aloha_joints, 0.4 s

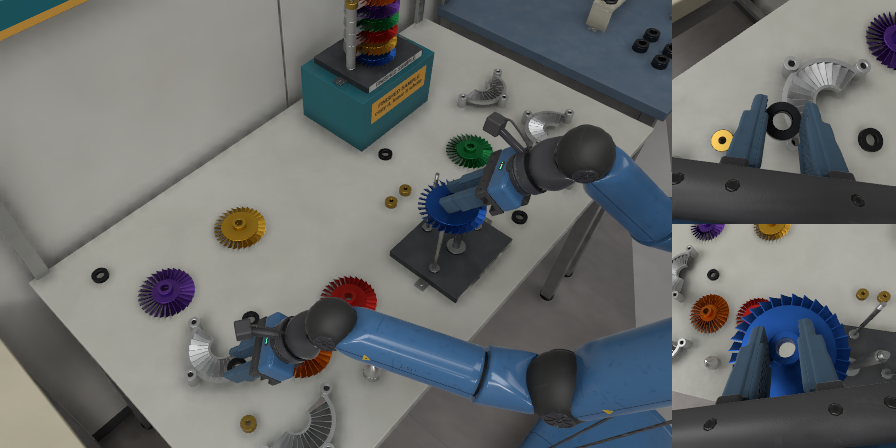R joints -45 24 110 -18 -92 -161, 537 147 288, 67 23 -71, 33 -95 0, 27. L joints 26 25 74 -11 -54 -165, 655 537 103, 55 44 -71, 62 -78 0, 30. Torso joints 705. Base. Camera 246 729 1004, 43 -45 -78, -73 -68 -1
[0.458, 0.428, 1.283, -0.188, -0.946, -2.877, 0.32, -0.790, 0.422, 1.915, -0.316, -1.604, -2.817, 0.29, 0.705, 0.000, 0.000, 0.000]

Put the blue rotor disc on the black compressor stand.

[0.458, 0.428, 1.283, -0.188, -0.946, -2.877, 0.01, -0.664, 0.201, 2.131, -0.327, -1.600, -2.812, 0.00, 0.705, 0.000, 0.000, 0.000]
